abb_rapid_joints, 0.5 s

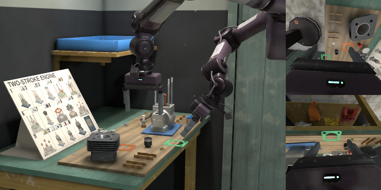R joints 61 21 -107 105 -48 -67 -31, 413 4 69, 59 7 -80, -11 99 0, 91. L joints 105 42 -124 96 -60 12 52, 503 216 183, 0 -10 -99, 100 -2 0, 106. Torso joints 810. Base. Camera 28 1515 475, 34 -92 -17, -94 -35 0
T_ROB_R: MoveAbsJ [61.3,21.0,-106.7,105.2,-48.2,-67.4,-31.5], vmax, fine, tool0;
T_ROB_R: g_MoveTo 91.2;
T_ROB_L: MoveAbsJ [105.3,42.4,-124.2,96.0,-60.4,12.4,52.0], vmax, fine, tool0;
T_ROB_L: g_MoveTo 106.2;
Set_torso [810.1];
Set_base [0.0,0.0,0.0];

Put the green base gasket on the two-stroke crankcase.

T_ROB_R: MoveAbsJ [58.4,17.9,-108.0,99.5,-45.0,-72.4,-28.6], vmax, fine, tool0;
Set_base [-0.1,0.0,0.0];
